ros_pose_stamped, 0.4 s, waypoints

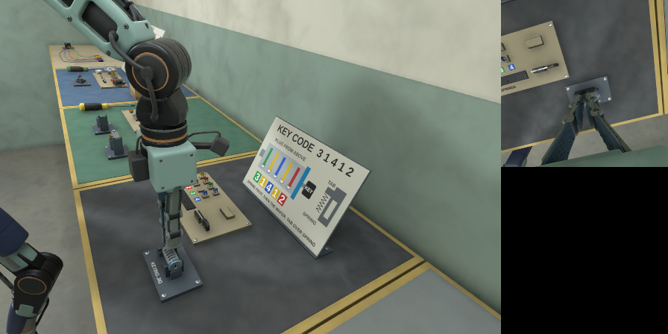R 604 -142 71, 1 -1 -100, 50 -87 1, 8. Camera 698 -536 437, 7 87 -49, 100 -3 9
pose: {position: {x: 0.6043, y: -0.1417, z: 0.0715}, orientation: {x: 0.967, y: 0.256, z: 0.004, w: 0.005}}
gripper: {position: 0.0080}

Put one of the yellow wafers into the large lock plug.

pose: {position: {x: 0.6047, y: -0.1190, z: 0.0867}, orientation: {x: 0.967, y: 0.256, z: 0.002, w: 0.001}}
gripper: {position: 0.0090}
